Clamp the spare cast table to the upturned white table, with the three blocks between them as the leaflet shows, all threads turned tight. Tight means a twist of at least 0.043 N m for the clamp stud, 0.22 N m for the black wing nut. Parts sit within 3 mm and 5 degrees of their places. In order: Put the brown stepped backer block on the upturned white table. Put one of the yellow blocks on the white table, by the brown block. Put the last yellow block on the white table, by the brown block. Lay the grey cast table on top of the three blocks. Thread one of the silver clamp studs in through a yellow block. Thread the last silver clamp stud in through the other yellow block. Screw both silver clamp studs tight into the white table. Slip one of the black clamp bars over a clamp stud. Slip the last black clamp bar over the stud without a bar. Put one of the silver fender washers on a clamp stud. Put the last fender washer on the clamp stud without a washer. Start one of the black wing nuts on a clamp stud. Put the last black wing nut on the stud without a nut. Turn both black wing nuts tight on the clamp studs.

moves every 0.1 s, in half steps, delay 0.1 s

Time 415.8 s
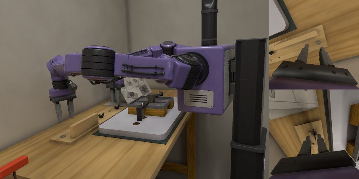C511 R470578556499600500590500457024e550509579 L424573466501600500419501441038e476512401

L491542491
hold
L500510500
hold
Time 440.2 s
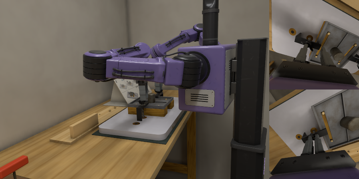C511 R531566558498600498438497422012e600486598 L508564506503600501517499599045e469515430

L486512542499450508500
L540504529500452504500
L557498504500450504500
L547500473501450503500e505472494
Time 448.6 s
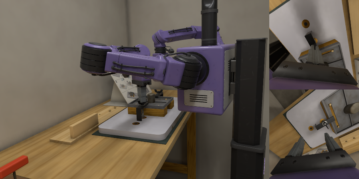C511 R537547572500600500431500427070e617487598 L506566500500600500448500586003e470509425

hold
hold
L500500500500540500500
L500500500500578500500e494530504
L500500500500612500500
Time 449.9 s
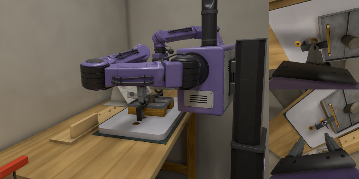C511 R537547572500600500431500427070e617487597 L506566500499600499576501565003e468521426

L502498501501636498500
L502498501499636497500e502554514
L502498501498636499500
L502498501500636500500
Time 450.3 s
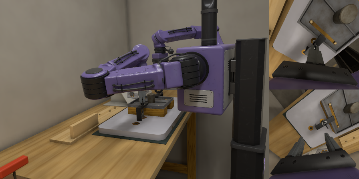C511 R537547572500600500431500427070e617487598 L506566500500600500600500501003e468529428

L502498501500634500500e507552514
L502498501500636500500
L502498501500628500500
L502498501501598498500
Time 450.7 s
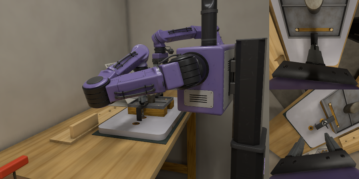C511 R537547572500600500431500427070e617487598 L506566500499600500577500437003e469537430

hold
hold
hold
L502498501500506500500
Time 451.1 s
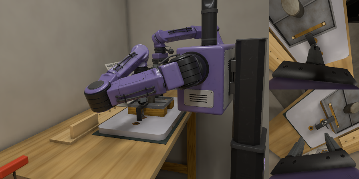C511 R537547572500600500431500427070e617487598 L506566500499600500553500415003e470541431

hold
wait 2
L502498501500540500500
L502498501501578498500e509532510
L502498501501612498500
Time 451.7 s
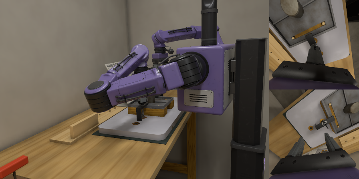C511 R537547572500600500431500427070e617487598 L506566500499600500550500414003e470541431

L502500501501620498500
L501500503501594498500
L501500503501560498500
hold
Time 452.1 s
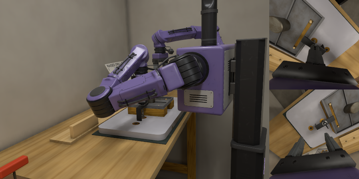C511 R537547572500600500431500427070e617487598 L506566500499600500499500400003e472547433

hold
hold
hold
L502500501500504500540
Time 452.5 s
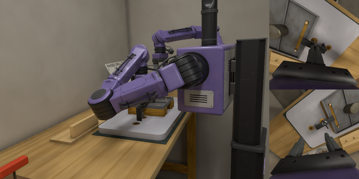C511 R537547572500600500431500427070e617487598 L506566500500600500488500401003e472549434

L502500501500504500540
L502500501500502500536
hold
L501498498501494498500
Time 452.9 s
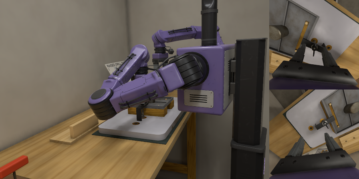C511 R537547572500600500431500427070e617487598 L506566501499600500487500401057e472549434

L499498497500456500500
L498500499500414500500
L498500499500378500500
L500500500500360500500
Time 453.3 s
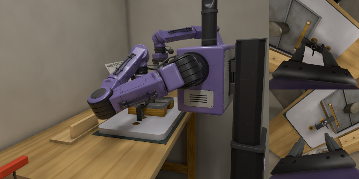C511 R537547572500600500431500427070e617487598 L506566500500600500502500400060e472547433

L500498500502352501500
L500498500502350501500
L500500500502350501500
L500500500500350500500e492440483
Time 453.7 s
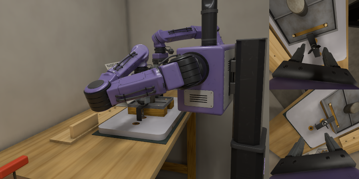C511 R537547572500600500431500427070e617487598 L506566500499600499569500428060e470539431

L500500500500350500500
L500500500500350500500e496448489
L500500500502350501500
L500498500502348501500
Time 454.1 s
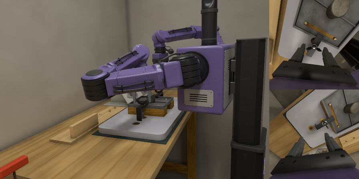C511 R537547572500600500431500427070e617487598 L506566500500600499600500497060e468530428

L500498500502348501500e501442487
L500498500502348501500
L500500500500350500500e503450493
L500500500500356500500
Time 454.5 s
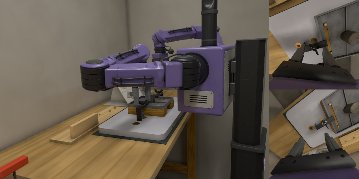C511 R537547572500600500431500427070e617487598 L506566500500600500572500569060e468521426

L500500500500394500500
L500498500500436500500
hold
L500500500500490500500
